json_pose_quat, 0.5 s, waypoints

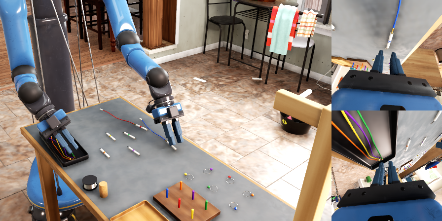R 613 -272 44, 70 23 -67, 6 92 38, 13. L 777 31 38, 57 -8 -82, 13 99 0, 22. Camera 1544 -678 719, -67 57 -48, 64 77 3
{"right": {"position": [0.613, -0.272, 0.044], "rotation": [0.368, 0.101, 0.909, 0.166], "gripper": 0.013}, "left": {"position": [0.777, 0.031, 0.038], "rotation": [0.299, 0.060, 0.952, -0.021], "gripper": 0.022}}

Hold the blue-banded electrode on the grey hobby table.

{"right": {"position": [0.626, -0.239, 0.076], "rotation": [0.362, 0.113, 0.904, 0.195], "gripper": 0.020}, "left": {"position": [0.777, 0.031, 0.019], "gripper": 0.000}}
